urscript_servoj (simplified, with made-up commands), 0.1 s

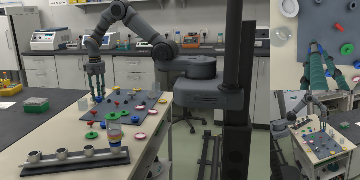R joints 0 9 41 99 -12 46 19, 606 -62 91, 1 0 -100, -64 -76 0, 41. Torso joints 771. Base. Camera -19 1163 564, 30 -90 -31, -95 -30 -6
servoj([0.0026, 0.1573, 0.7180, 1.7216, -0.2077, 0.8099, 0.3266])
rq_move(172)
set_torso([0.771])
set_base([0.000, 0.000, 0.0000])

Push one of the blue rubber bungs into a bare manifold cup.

servoj([-0.0032, 0.1568, 0.7159, 1.7247, -0.2123, 0.8077, 0.3372])
rq_move(187)
set_base([0.000, 0.008, 0.0000])
